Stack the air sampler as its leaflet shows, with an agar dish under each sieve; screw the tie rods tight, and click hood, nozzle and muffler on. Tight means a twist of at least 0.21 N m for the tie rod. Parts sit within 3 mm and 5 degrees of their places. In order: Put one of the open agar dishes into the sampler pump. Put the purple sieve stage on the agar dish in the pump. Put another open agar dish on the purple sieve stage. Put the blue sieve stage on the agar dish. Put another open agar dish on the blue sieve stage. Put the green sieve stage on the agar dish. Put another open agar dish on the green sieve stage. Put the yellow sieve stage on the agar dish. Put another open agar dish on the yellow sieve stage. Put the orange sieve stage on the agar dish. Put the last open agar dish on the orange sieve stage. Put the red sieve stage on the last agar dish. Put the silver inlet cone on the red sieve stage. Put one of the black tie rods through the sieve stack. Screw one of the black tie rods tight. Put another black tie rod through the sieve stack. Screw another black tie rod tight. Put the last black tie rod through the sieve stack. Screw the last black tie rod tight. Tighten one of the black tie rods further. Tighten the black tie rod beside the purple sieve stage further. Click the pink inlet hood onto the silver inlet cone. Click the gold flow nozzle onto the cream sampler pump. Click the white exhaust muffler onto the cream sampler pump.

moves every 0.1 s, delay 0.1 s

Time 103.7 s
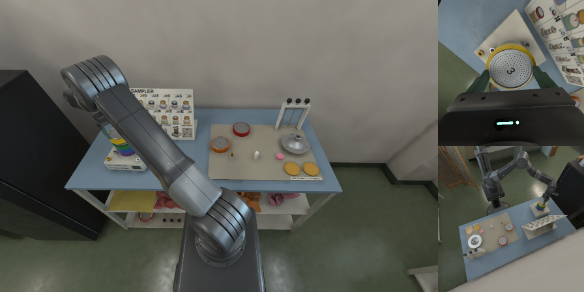C549 R375655406500600500560500580096e429554343 E501549

hold
hold
hold
R501499498
R502501498
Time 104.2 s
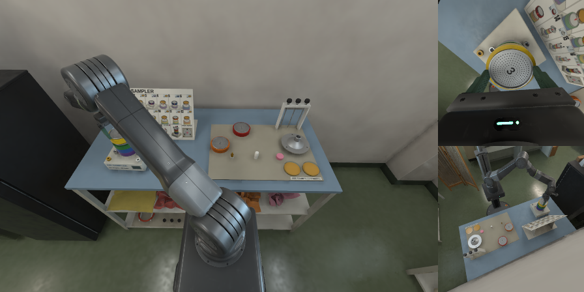C549 R376655406500600500560500580096e430554343 E501549

R502502498
R502503498
R501504499
R501504499
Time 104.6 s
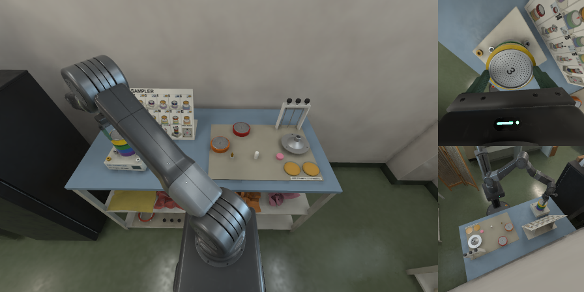C549 R376657405500600500560500580096e429554343 E501549

R501504499
R501503499
R501502499
R501500499
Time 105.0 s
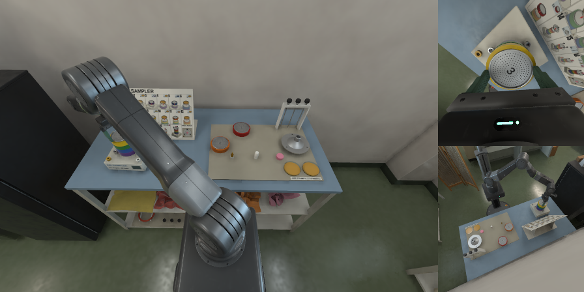C549 R376659405500600500560500580096e429555344 E501549

hold
hold
R501499499500500500514
R501499499500500500509
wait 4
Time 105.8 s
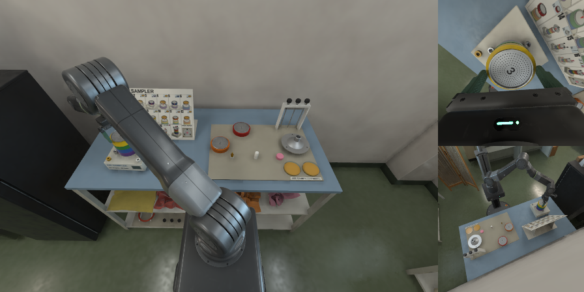C549 R376660406500600500559500580107e429555344 E501549

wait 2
R503489499
R508479498
R524479496500501500500
R541487494
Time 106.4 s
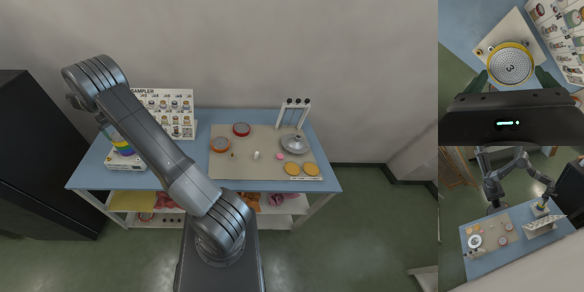C549 R377655405500600500559500580105e431553343 E501549

R551496494500501500500
R554503494500501500500
R554508493500502500500
R554508493
